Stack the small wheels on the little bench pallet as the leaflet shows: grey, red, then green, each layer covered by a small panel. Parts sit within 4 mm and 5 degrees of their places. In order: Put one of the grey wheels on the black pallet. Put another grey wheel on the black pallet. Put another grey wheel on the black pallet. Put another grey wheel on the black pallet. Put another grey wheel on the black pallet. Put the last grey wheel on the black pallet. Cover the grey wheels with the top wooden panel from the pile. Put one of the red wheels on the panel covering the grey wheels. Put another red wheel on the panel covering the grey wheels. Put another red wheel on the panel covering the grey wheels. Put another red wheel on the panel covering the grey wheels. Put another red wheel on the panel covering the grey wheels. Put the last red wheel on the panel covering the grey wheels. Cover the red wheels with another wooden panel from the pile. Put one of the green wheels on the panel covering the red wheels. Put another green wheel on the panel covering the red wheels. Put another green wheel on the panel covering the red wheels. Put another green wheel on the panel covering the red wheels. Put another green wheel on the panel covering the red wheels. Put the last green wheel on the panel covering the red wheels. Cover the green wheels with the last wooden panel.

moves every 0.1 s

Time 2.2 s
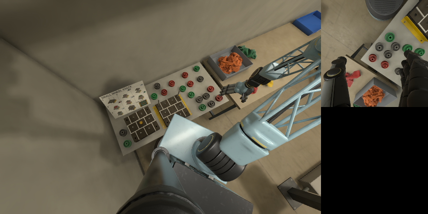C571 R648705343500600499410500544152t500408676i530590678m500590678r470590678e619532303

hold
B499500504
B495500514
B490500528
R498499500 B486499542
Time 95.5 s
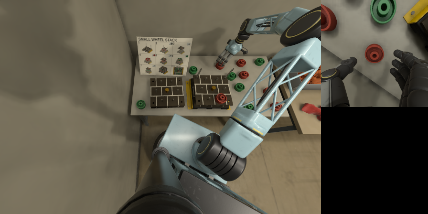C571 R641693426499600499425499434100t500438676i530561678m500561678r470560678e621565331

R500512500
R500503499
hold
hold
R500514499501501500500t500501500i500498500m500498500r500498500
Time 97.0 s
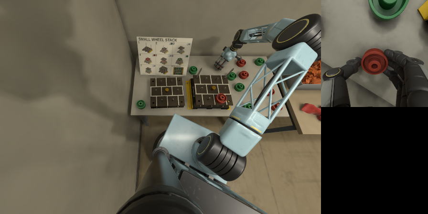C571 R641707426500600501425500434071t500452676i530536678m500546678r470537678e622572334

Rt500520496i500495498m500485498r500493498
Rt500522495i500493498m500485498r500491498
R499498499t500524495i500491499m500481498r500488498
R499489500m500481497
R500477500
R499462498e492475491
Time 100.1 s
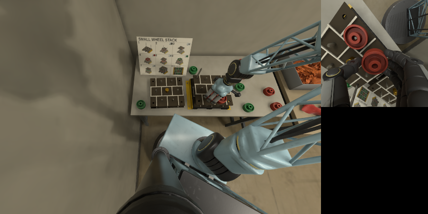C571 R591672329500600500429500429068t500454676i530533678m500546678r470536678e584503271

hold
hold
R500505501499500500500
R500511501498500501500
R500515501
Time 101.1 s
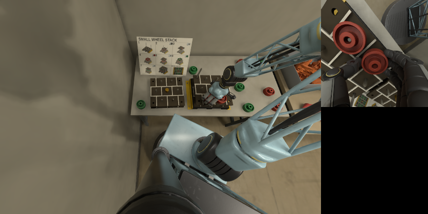C571 R591683330499600499429498429068t500454676i530533678m500546678r470536678e591509283

R500500499
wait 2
R500500500t500517497i500494499m500485498r500492499
R500501500t500506500i500498500m500495500r500497500
Rt500499500i500501500m500501500r500501500
hold
Rt500499500i500501500m500501500r500501500
Ri500501500r500501500
Rt500497500i500503500m500503500r500503500
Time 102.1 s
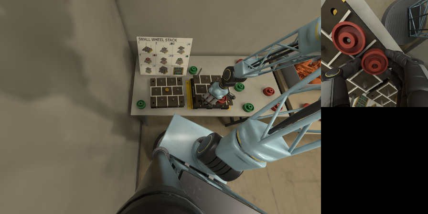C571 R591684330499600499429499429073t500452676i530535678m500548679r470539678e591509284

R500498500t500493500i500510500m500507500r500509500
R500489500501500499500t500489500i500519500m500510500r500516500
R501478500t500489500i500519500m500510500r500516500
R507467501501501500500t500489500i500516500m500510499r500514500
R515462505i500510500m500507499
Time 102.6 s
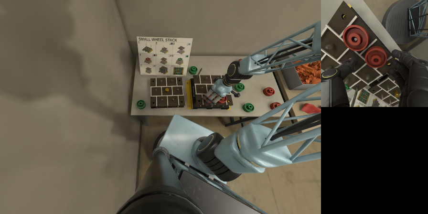C571 R593673330500600500429500430099t500439676i530557678m500561678r470557678e588505275

R529468509500502500500t500496500i500505500
R540478514500502500500t500499500m500501500
R548492516500502500500m500499500
R551503516500503500500m500497500r500501500
R551509516500503500500e529514516
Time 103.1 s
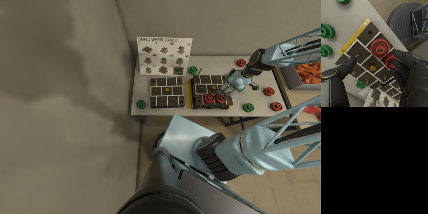C571 R615666338499600500426500433101t500437676i530560678m500562678r470560678e594505270

R550512517500503500500
R548513519500502499500
R546514523500502499500
R544514527500503499500
R541514531501503499500
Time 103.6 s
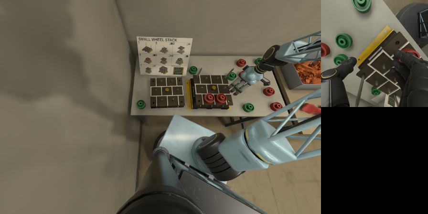C571 R640673350499600499423499436100t500437676i530560678m500561678r470560678e611515280

R538513535501502499500
R534513538500502499500
R530513541501503499500
R527513543501503499500
R526513544501502499500
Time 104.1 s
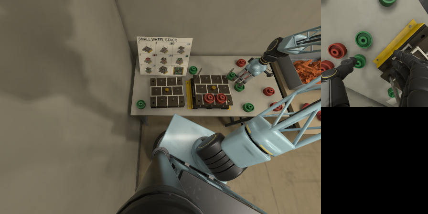C571 R658680372499600500420499440100t500437676i530560678m500561678r470560678e625530294

R526513546501502499500
R525513546501503499500e510532532
R525513545e508533532
R524513546501502499500e510536530
R525513546500503499500e510539529
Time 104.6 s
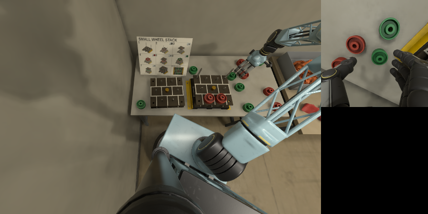C571 R672687396499600499417499444100t500437676i530560678m500561678r470560678e632549310

R525513545
R524513545501502499500
R523513544502503499500
R523512542
R520511538501502499500
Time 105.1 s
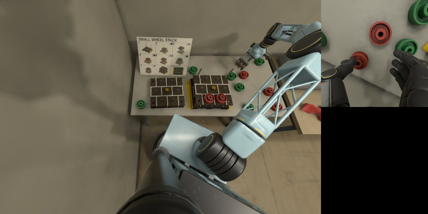C571 R685693420499600500415499447100t500437676i530560678m500561678r470560678e636575325

R518509533
R516508530501501498500
R513507525501501498500
R509506519501501499500
R505503509
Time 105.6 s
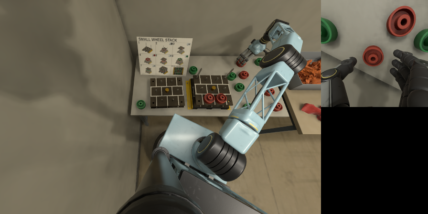C571 R692697432500600500414500449100t500437676i530560678m500561678r470560678e635600335

hold
R500499500
hold
R500503501t500502500i500498500m500497500r500499500
R501514501t500505500i500494500m500494500r500495500
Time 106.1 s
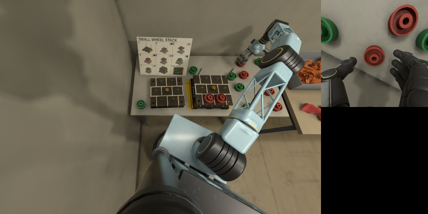C571 R692698433500600500414500449098t500438676i530559678m500559678r470560678e634602336

R501525501t500509500i500491500m500491500r500492500
R501524501t500511500i500489500m500489500r500489500
R500516500i500489500m500489500r500489500
R500508500t500506500i500488500m500488500r500488500
R500505500t500506500i500488500m500488500r500488500
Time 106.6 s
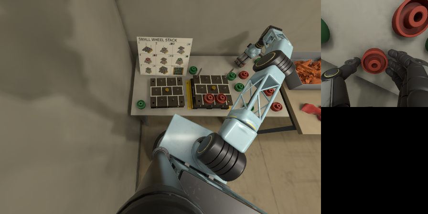C571 R692707433500600500414500449074t500449676i530543678m500546678r470544678e634610337

Rt500508500i500488500m500501500r500488500
Rt500511500i500489500m500502500r500488500
Rt500505499i500500499m500497499r500499499
Rt500512498i500499499m500489499r500498499
Rt500520496i500495498m500484498r500493498
Rt500521495i500493498m500484498r500491498
Rt500524495i500491499m500481498r500489498
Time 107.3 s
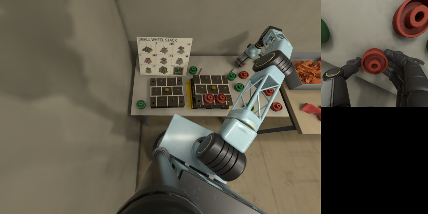C571 R692707433500600500414500449068t500454676i530534677m500546678r470536678e634610337

R500497500r500489498
R500488500i500492499
R497476499m500480497
R490463495e505459490
R481457492e504446485
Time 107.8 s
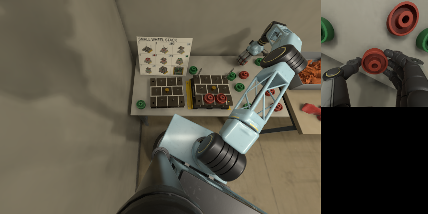C571 R689697432500600500414501449068t500454676i530533678m500545678r470536678e635600335

R473463488e500442484
R466471485e498444483
R460478482e496448482
R456481480e491450483
R453484479499501501500e487455485
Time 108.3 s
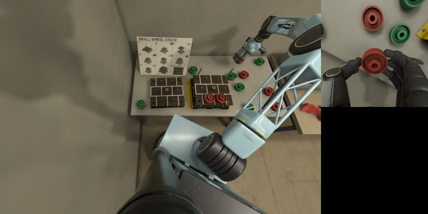C571 R669685423501600501414501449068t500454676i530533678m500545678r470536678e633570325

R451486479e484459487
R452487478e483461487
R453487476e482463486
R455487474e482465485
R456487473e481466484
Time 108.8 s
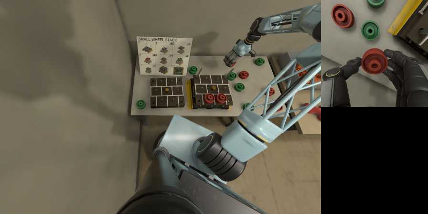C571 R644680409501600501414501450068t500454676i530533678m500545678r470536678e623548317

R456487471
R457487470
R459487468
R461487466
R462487464
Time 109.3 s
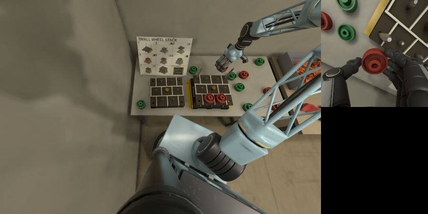C571 R621674392501600501414501450068t500454676i530533678m500545678r470536678e612531307

R462487463
R463488463
R463488464
R463488464
R463488464
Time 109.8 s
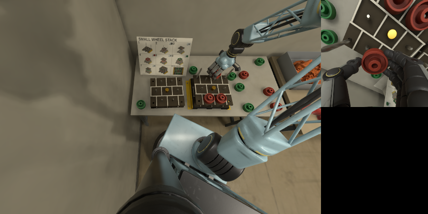C571 R601669372501600501414501450068t500454676i530533678m500545678r470536678e599517294

R462488463
R462490463
R464496464
R466502467
R475509476
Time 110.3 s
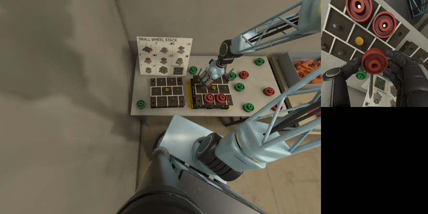C571 R582668353501600501414501450068t500454676i530533678m500545678r470536678e587507283

R486513487
R495510495
R499503499
hold
hold
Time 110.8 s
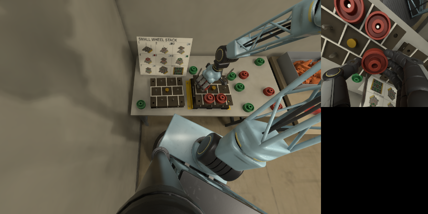C571 R580672351501600500414501450068t500454676i530533678m500545678r470536678e586508285

R501504501499500501500
R501511501
R501515501
R500515500
R499514499
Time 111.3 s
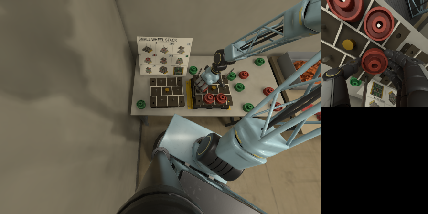C571 R580679351500600499414499450068t500454676i530533678m500545678r470536678e589511291

R500513499
R500508499
R500504499500500500500
hold
hold
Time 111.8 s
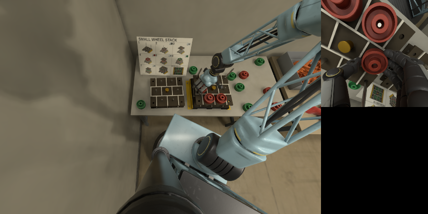C571 R580683351500600499414499450068t500454676i530533678m500545678r470536678e590514296

hold
R500498500
R500500500t500517497i500493498m500485497r500492498
Rt500506499i500498499m500495499r500497499
R500500500t500499500i500501500m500501500r500501500
hold
Rt500499500i500501500m500501500r500501500
Ri500501500r500501500
Rt500497500i500503500m500503500r500503500
Rt500493500i500510500m500507500r500510500
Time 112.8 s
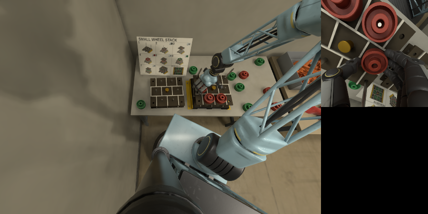C571 R580683351500600499414499450073t500451676i530536678m500548678r470538678e590514296

R500499500t500489500i500518500m500509500r500517500
R501489499t500489500i500519500m500510500r500516500
R503478499501501500500t500489500i500516500m500511500r500514500
R513470499501504499500i500510500r500509500
R525469498500508500500t500496500m500504500r500505500
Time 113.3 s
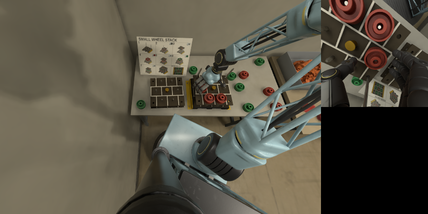C571 R582675351500600500412500452101t500438676i530558678m500562678r470558678e589510288

R539477498500512500500t500499500m500500499e503491477
R550488497500514500500t500501500m500498500e508497486
R554498496499515500500m500498500
R555503496499516500500
R554505496500515500500m500499500
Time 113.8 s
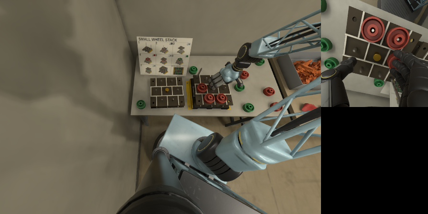C571 R607669349500600500403499476101t500438676i530560678m500561678r470560678e595509281

R554506497500515499500
R554507499500515499500
R554507503500516499500
R552507509500516499500
R551507515500515499500
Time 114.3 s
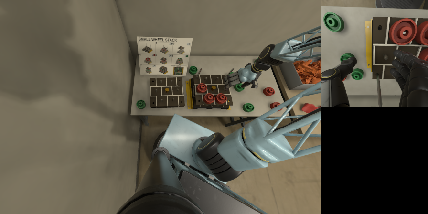C571 R636673350499600500400499506100t500437676i530560678m500561678r470560678e607515284

R548508521500515499500
R546508527500515499500
R542507533500515499500
R539507536501515499500
R537507538501515499500
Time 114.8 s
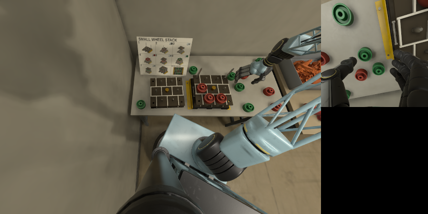C571 R661676366499600499406500534100t500437676i530560678m500561678r470560678e620527295

R536506540500515499500
R535507541500515499500
R535509540501515499500
R534513538501515499500
R533519537501515499500
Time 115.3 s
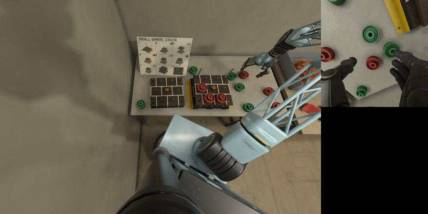C571 R680681387499600499420500559100t500437676i530560678m500561678r470560678e628545310

R527528532501515499500
R521533523501514499500e508539526
R512530513501510499500
R504523506501507499500
R501512501
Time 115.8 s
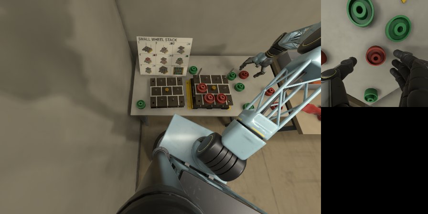C571 R690695398500600499435500576100t500437676i530560678m500561678r470560678e632563321

hold
hold
R499499500500500500500
hold
hold
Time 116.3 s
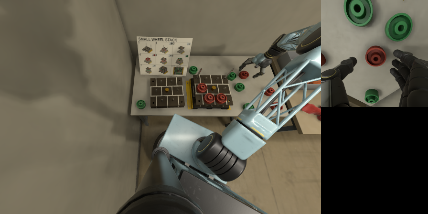C571 R690696398500600500435500576100t500437676i530560678m500561678r470560678e632563322

R500509502t500502500i500498500m500498500r500499500
R499518504t500505500i500494500m500495500r500495500
R499523504t500508500i500491500m500492500r500492500
R500521502t500511500i500489500m500490500r500489500
R500515500i500489500m500489500r500489500
